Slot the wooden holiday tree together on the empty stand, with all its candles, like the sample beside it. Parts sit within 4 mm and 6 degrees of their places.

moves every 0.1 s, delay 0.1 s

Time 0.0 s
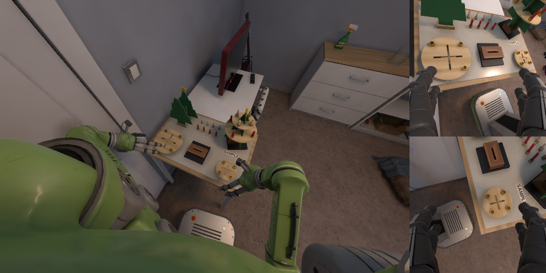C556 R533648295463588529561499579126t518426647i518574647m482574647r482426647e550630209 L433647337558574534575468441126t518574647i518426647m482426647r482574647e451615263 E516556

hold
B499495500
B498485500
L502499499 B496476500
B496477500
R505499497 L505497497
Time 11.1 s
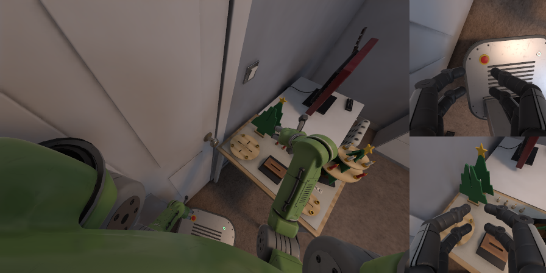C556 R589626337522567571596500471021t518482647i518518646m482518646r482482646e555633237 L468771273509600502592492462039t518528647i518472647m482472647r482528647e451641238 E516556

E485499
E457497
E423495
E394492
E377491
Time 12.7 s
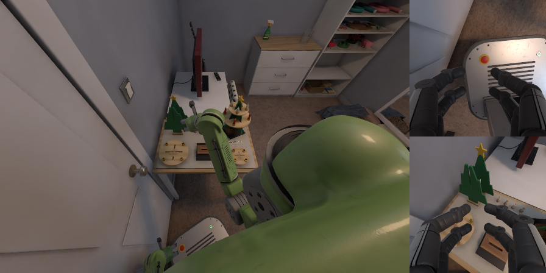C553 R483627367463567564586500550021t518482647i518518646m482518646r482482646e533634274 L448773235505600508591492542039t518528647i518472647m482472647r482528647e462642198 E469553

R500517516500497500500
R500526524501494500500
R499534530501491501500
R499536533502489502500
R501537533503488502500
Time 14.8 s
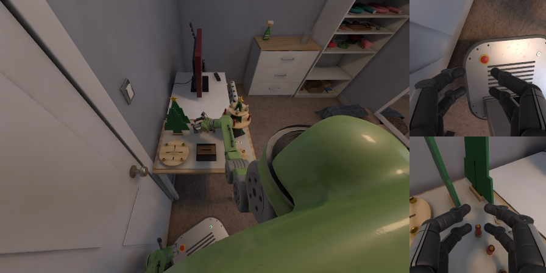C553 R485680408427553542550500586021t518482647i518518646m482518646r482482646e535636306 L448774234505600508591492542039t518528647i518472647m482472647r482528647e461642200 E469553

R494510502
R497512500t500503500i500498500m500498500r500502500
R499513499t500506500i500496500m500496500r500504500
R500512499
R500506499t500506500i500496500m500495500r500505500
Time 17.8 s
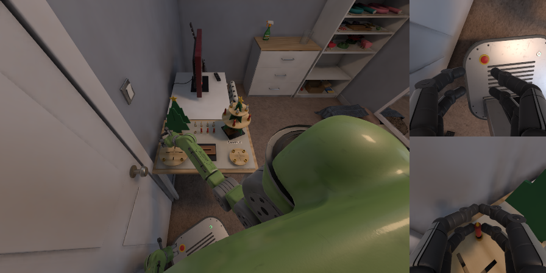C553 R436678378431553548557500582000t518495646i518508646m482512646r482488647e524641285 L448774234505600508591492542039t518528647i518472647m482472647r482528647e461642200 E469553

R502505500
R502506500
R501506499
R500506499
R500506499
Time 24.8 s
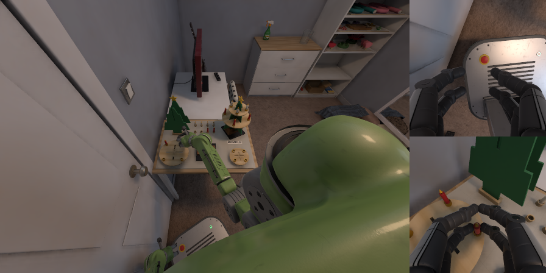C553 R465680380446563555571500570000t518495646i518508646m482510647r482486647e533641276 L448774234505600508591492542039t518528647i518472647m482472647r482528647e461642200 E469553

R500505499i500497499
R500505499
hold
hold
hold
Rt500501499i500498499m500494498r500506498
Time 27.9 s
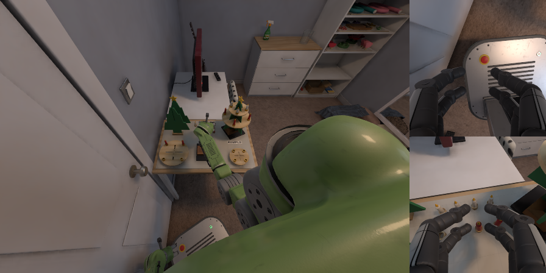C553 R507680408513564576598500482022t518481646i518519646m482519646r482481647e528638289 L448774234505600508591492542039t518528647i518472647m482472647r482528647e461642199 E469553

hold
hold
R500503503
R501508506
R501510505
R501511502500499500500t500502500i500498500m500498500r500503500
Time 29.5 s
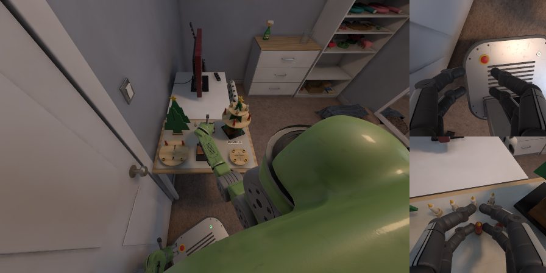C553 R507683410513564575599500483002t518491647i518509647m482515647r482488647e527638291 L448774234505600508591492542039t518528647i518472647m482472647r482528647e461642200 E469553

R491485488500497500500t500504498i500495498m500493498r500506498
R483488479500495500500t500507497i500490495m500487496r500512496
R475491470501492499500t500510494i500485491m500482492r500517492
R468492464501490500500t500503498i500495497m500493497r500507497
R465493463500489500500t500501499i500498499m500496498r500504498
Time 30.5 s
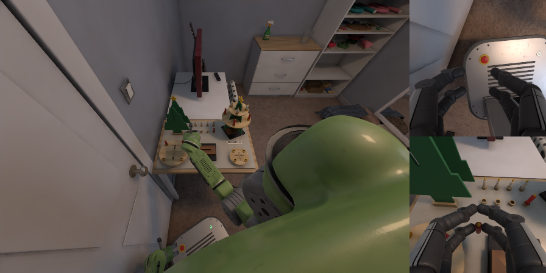C553 R477674380489563577599499514000t518493645i518506645m482513646r482489646e532640272 L448774235505600508591492542039t518528647i518472647m482472647r482528647e461642200 E469553

R459502468500488500500
R459501469500488500500
R458501469500488501500
R458502470500488501500
R459503471500488501500
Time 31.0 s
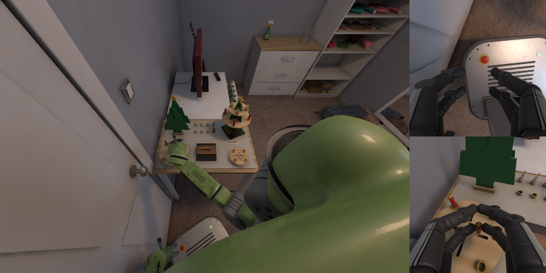C553 R454675363473563573594500535000t518493645i518506645m482513646r482489646e532640271 L448774235505600508591492542039t518528647i518472647m482472647r482528647e461642200 E469553

R462503472500489501500
R470504478500491500500
R480504485500493500500
R490503492
hold
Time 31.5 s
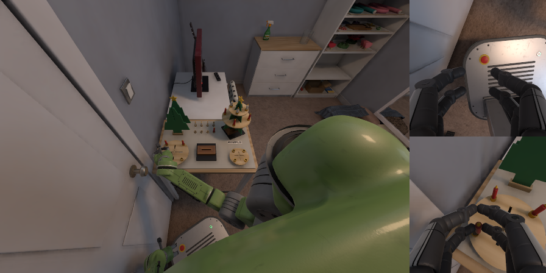C553 R437677351462562568587499550000t518493645i518506645m482513646r482489646e529640271 L448774235505600508591492542039t518528647i518472647m482472647r482528647e461642200 E469553

hold
hold
hold
R501502500
R501505501
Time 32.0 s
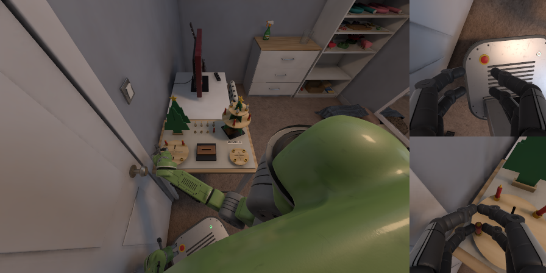C553 R437678351461562568587500550000t518493645i518506645m482513646r482489646e529640271 L448774235505600508591492542039t518528647i518472647m482472647r482528647e461642200 E469553

R501506501
R500507500
R500507500
R501506499
R501503499
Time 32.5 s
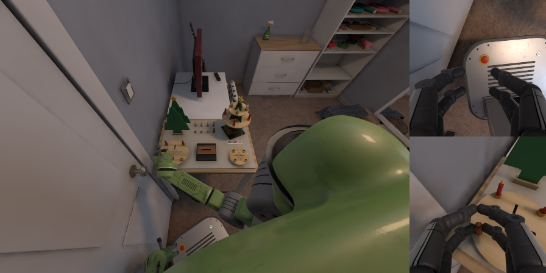C553 R437682351461562568587500550000t518493645i518506645m482513646r482489646e529641271 L448774235505600508591492542039t518528647i518472647m482472647r482528647e461642200 E469553

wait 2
R501500500
Rt500502500
Rt500499500i500501500m500498499r500502499
R500500500t500493501i500507501m500502500r500497500
Rt500489501i500511501m500505500r500493500
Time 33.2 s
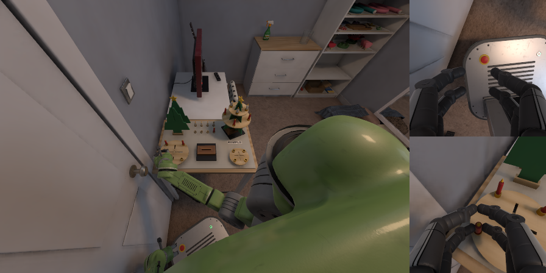C553 R437682352461562568587500550004t518489646i518509646m482514646r482487646e529641271 L448774235505600508591492542039t518528647i518472647m482472647r482528647e461642200 E469553

R501499499i500511501m500505500r500493500
R501490499
R501481500t500498500
R503478502i500501500
R507480505500502500500
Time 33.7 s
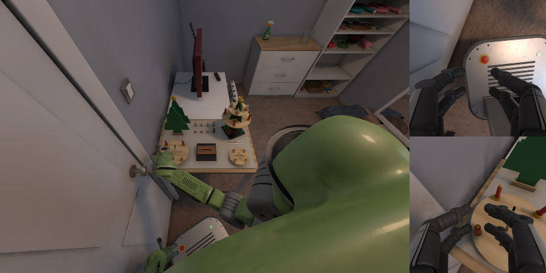C553 R438676352461562568587500550021t518482647i518518647m482518646r482481646e529640271 L448774235505600508591492542039t518528647i518472647m482472647r482528647e461642200 E469553

R518484512500506500500
R530488519500509500500
R538493525500511500500
R542499529500512500500
R544502531501513500500
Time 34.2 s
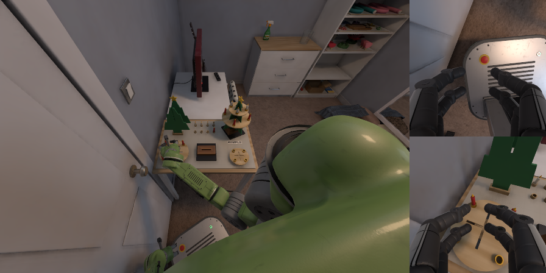C553 R454670363472563573594500535021t518482647i518518647m482519646r482481646e532639271 L448774235505600508591492542039t518528647i518472647m482472647r482528647e461642200 E469553

R544504531501513500500
R543504531501512500500
R543504531501512500500
R544505530501513500500
R544506530501513499500
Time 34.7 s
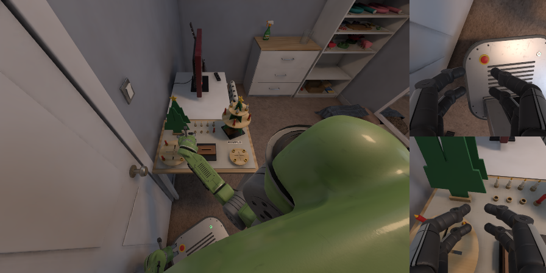C553 R479673381490562578599501512021t518482647i518518647m482519646r482481646e533640272 L448774235505600508591492542039t518528647i518472647m482472647r482528647e461642200 E469553

R543506531501513499500
R543506531500512500500
R544506530500512500500
R543506530501513499500
R542506530501513499500
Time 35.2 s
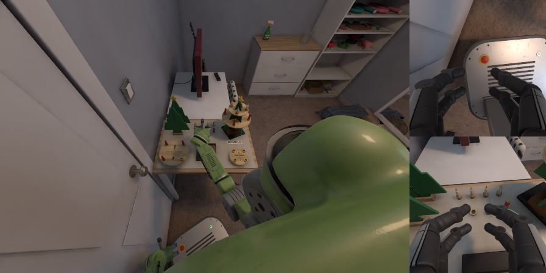C553 R503677398508562578599500489021t518482647i518518647m482519646r482481646e531640279 L448774234505600508591492542039t518528647i518472647m482472647r482528647e461642200 E469553

R540506528501512500500
R532505522501509500500
R522503515500507500500
R511501507
R504499502
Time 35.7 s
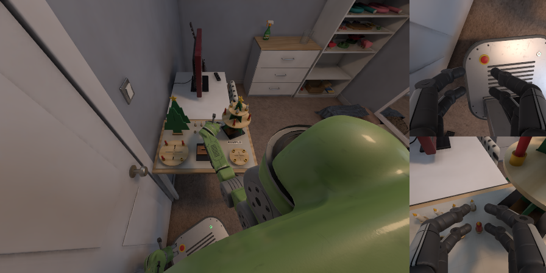C553 R519679408520561576597501474021t518482647i518518647m482519646r482481646e530639287 L448773234505600508591492542039t518528647i518472647m482472647r482528647e461642199 E469553

hold
hold
R499499499
hold
hold
R499499499
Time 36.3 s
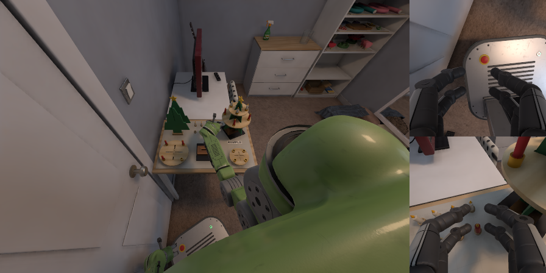C553 R519679408520561576597500474021t518482647i518518647m482519646r482481646e530639287 L448774234505600508591492542039t518528647i518472647m482472647r482528647e461642200 E469553

hold
hold
hold
R501504503501500500500
R501508507
R501511506501500499500
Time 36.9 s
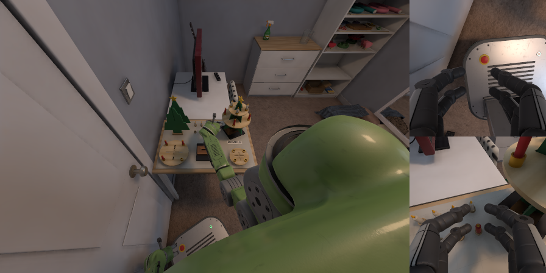C553 R519680410520561577597501474021t518482647i518518647m482519646r482481646e530639289 L448774235505600508591492542039t518528647i518472647m482472647r482528647e461642200 E469553

R501512502t500503500i500497500m500498500r500502500
R500512499t500505500i500495500m500495500r500504500
R500511498t500505500
R500507499t500505500i500495500m500495500r500504500
Rt500505500i500495500m500495500r500504500
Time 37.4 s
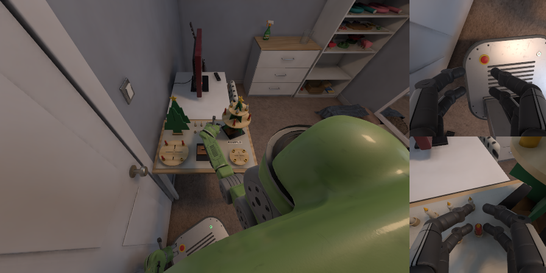C553 R519687411521560577597500474012t518486647i518514647m482515646r482484646e529639290 L448774234505600508591492542039t518528647i518472647m482472647r482528647e461642200 E469553

Rt500505500i500495500m500495500r500504500
R501498499t500505500i500495500m500495500r500504500
R501491499t500505500i500495500m500500499r500499500
R500484499t500504500i500495500m500500499
R499482498t500502499i500497498m500495498r500505498
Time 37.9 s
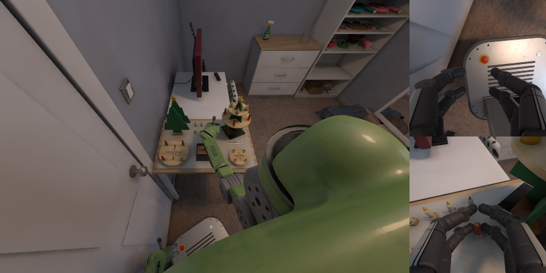C553 R519685411521560577597500474000t518494647i518508647m482512647r482486647e530639289 L448774234505600508591492542039t518528647i518472647m482472647r482528647e461642200 E469553

R497484496t500505497i500492496m500489496r500511496
R490488489500498500500t500504497i500493496m500490497r500510497
R482493481500496500500t500502498i500497498m500494498r500506498
R475497472500493500500t500501499
R469496465501491500500
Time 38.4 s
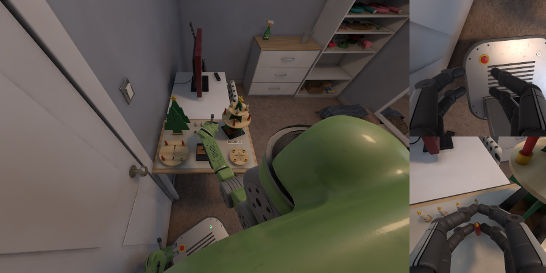C553 R513679405517560578598500478000t518494646i518507646m482511646r482487647e530640282 L448774234505600508591492542039t518528647i518472647m482472647r482528647e461642199 E469553

R468493461501489500500
R468490461500487500500
R468492461500487500500e512503474
R467495461501488501500e513503477
R466498461500488501500e513501480
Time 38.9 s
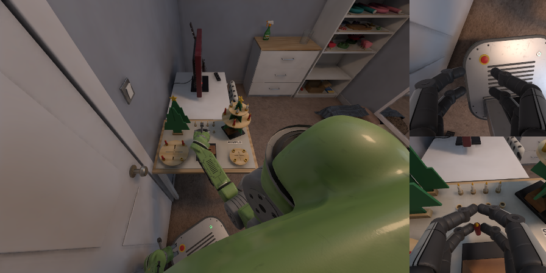C553 R494675384500559580600500500000t518494646i518507646m482511646r482487647e537641268 L448773235505600508591492542039t518528647i518472647m482472647r482528647e461642199 E469553

R466498461500487500500e513499484
R466500462500488500500e513499487
R466502462500488500500e513499490
R467503462500488501500e512499493
R468504464500489501500e511499496
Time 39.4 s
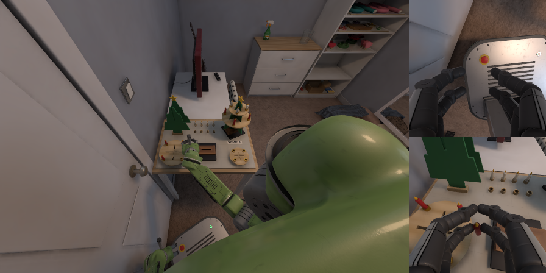C553 R475674363482559579597499522000t518494646i518507646m482511646r482487647e544640261 L448773235505600508591492542039t518528647i518472647m482472647r482528647e461642200 E469553

R475506472500491500500e507500499
R483506481500494500500e504501500
R491504490500496501500
hold
hold
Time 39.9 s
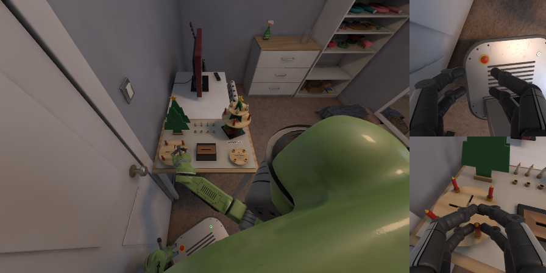C553 R465677351472558576594500534000t518494646i518507646m482511646r482487647e546640261 L448773235505600508591492542039t518528647i518472647m482472647r482528647e461642199 E469553

hold
hold
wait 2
R501500501
hold
hold
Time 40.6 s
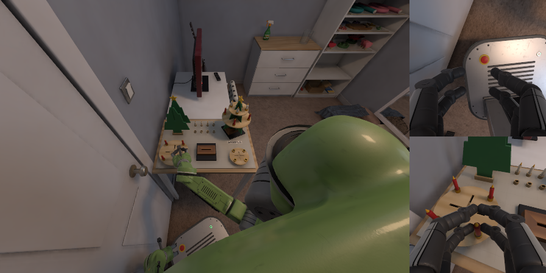C553 R465677352472558576594500534000t518494646i518507646m482511646r482487647e546640261 L448773235505600508591492542039t518528647i518472647m482472647r482528647e461642199 E469553

hold
R500503499
R500506500
R500506500
R500506500
R500506500
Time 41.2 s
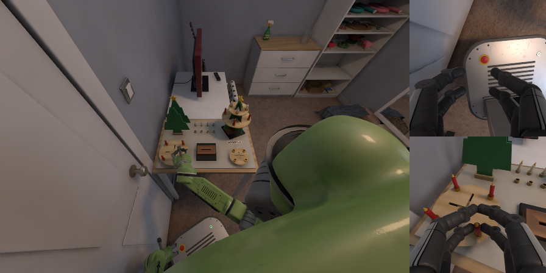C553 R465679352472558576594500534000t518494646i518507646m482511646r482487647e546641261 L448773235505600508591492542039t518528647i518472647m482472647r482528647e461642199 E469553

R500506499
hold
R500501500
hold
hold
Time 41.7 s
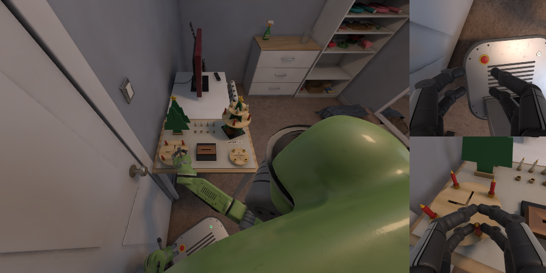C553 R465681352472558576594500534000t518494646i518507646m482511646r482487647e546641261 L448773235505600508591492542039t518528647i518472647m482472647r482528647e461642199 E469553

R501500500i500497499
R501501500t500499500i500501500m500497499r500503499
Rt500492501i500507501m500503500r500499500
R500498500t500489501i500511501m500507500r500495500
R500490500t500490501i500510501m500508500r500495500
R500483500t500494500
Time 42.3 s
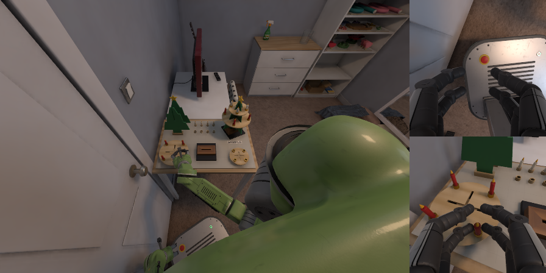C553 R465680352472558576594500534016t518484647i518515647m482516647r482483647e546641261 L448773235505600508591492542039t518528647i518472647m482472647r482528647e461642199 E469553

R501481501m500503500
R502483504500499500500
R504488513500497500500
R508493524499495499500
R512498535499492500500
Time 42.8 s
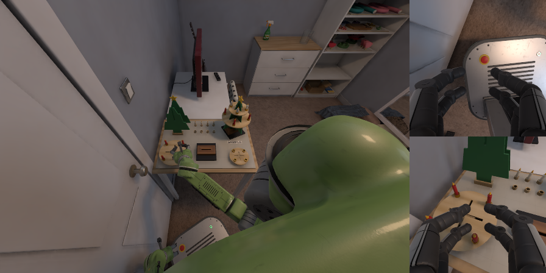C553 R467672358469559574592500538021t518482647i518518647m482519647r482481647e544640261 L448773235505600508591492542039t518528647i518472647m482472647r482528647e461642200 E469553

R515503543500490500500
R517506546500489500500
R518506547500489500500
R518506546500489499500
R518507546500489499500
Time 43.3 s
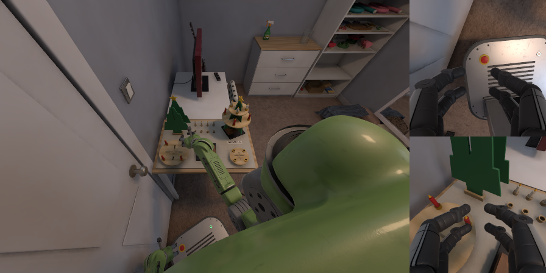C553 R475675382455560566583500556021t518481647i518518647m482519647r482481647e535640271 L448773235505600508591492542039t518528647i518472647m482472647r482528647e461642199 E469553

R518506546500489500500
R517505546500489499500
R515505547500489499500
R512505548500488499500
R509506547500488499500
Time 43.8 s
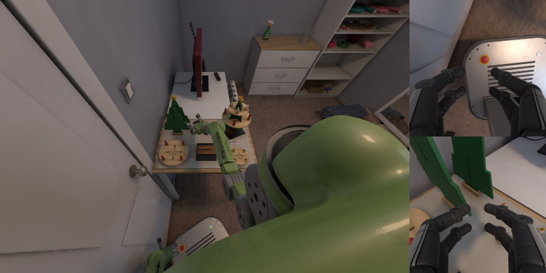C553 R484679409442560554568500573021t518481647i518518647m482519647r482481647e532636299 L448773234505600508591492542039t518528647i518472647m482472647r482528647e461642199 E469553

R505506544500489500500
R503504534500492500500
R502501523500495499500
R500499510
R500498502
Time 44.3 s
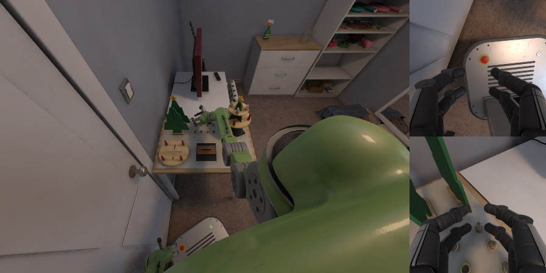C553 R485681424435561546558500582021t518481647i518518647m482519647r482481647e532624321 L448773234505600508591492542039t518528647i518472647m482472647r482528647e461641198 E469553

hold
hold
hold
hold
hold
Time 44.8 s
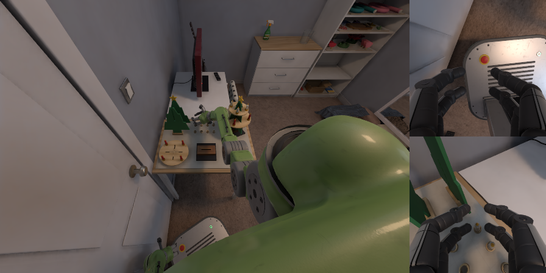C553 R485681425435561546558500581021t518481647i518518647m482519647r482481647e532625321 L448773234505600508591492542039t518528647i518472647m482472647r482528647e461642199 E469553

R499498498
hold
hold
hold
R496503501500499500500
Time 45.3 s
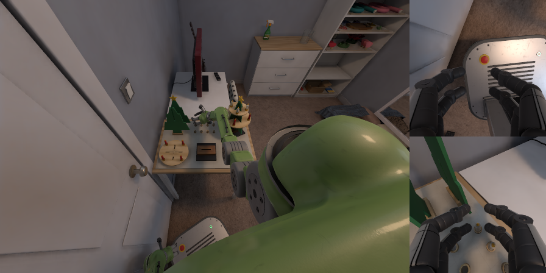C553 R485681425435561546558500581021t518481647i518518647m482519647r482481647e532625321 L448773234505600508591492542039t518528647i518472647m482472647r482528647e461642199 E469553

R493507503
R494510503
R497512501t500503500i500497500m500497500r500503500
R499512499t500505500i500494500m500495500r500505500
R500510498r500505500
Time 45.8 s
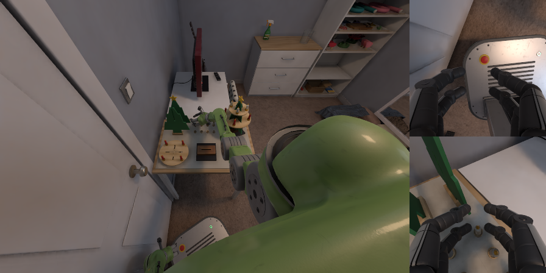C553 R483687426435561545557500582017t518484647i518516647m482517647r482483647e531622325 L448773234505600508591492542039t518528647i518472647m482472647r482528647e461642199 E469553

R500506499t500505500i500494500m500495500r500505500
Rt500505500i500494500m500495500r500505500
Rt500505500i500494500m500495500r500505500
R500497499t500505500i500494500m500499500r500501500
R500491498t500505500i500495499m500500499
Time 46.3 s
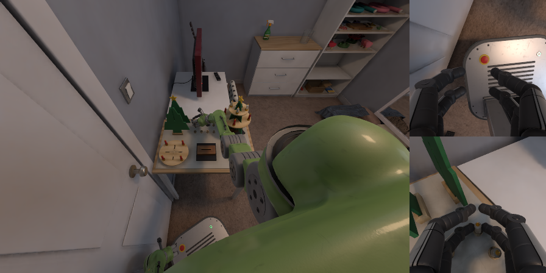C553 R483689426435561545557500582000t518491647i518508647m482513647r482487648e531621326 L448773234505600508591492542039t518528647i518472647m482472647r482528647e461642199 E469553

R500484498t500505500m500500499
R501482498t500502498i500495497m500492497r500508497
R503483496
R509487489500501500500t500501498
R517492481500503500500
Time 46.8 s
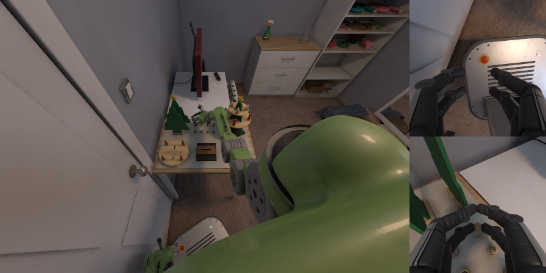C553 R485681424436561546558500581000t518492646i518505646m482512647r482488647e532625320 L448773234505600508591492542039t518528647i518472647m482472647r482528647e461642199 E469553

R526496472500504501500
R533499465501505501500
R536501463501506500500
R537502463500506500500
R538503464500506500500
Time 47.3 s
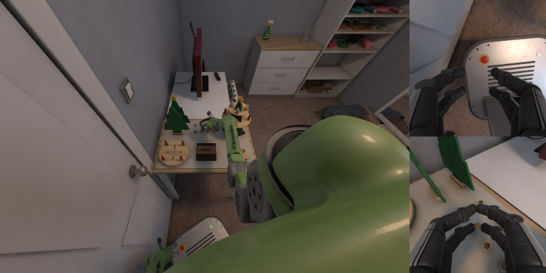C553 R502681406440561553566500575000t518492646i518505646m482512647r482488647e538636297 L448773234505600508591492542039t518528647i518472647m482472647r482528647e461642199 E469553

R538504465500506501500
R538504465500506501500e504512461 Le500500501
R539503465500506500500
R540502466500505500500
R540500468500504500500
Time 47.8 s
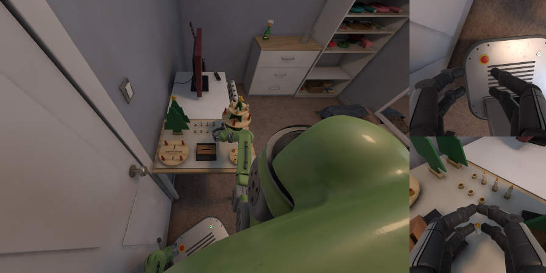C553 R524682388446560559574500567000t518492646i518505646m482512647r482488647e539641276 L448773234505600508591492542039t518528647i518472647m482472647r482528647e461641199 E469553

R542498471500504500500
R544497473500505500500
R545495476500507500500
R546494478500508500500
R545495479500508500500
